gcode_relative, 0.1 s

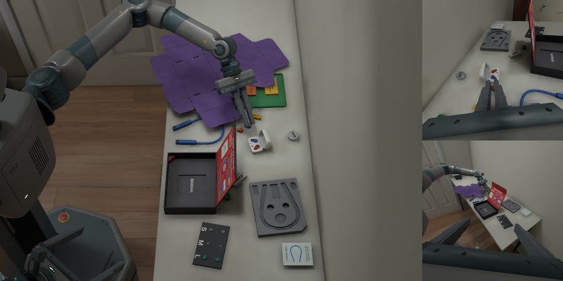R 476 -219 318, 27 81 -52, 93 -36 -8, 128. L 655 459 61, 50 -54 -68, -73 -68 0, 10. Base. Camera 964 -679 1531, -22 56 -80, 95 32 -4

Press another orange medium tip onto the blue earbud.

T2 G91 G1 X8.2 Y-8.7 Z-1.2 A0.0 B0.0 C0.0 S6.2
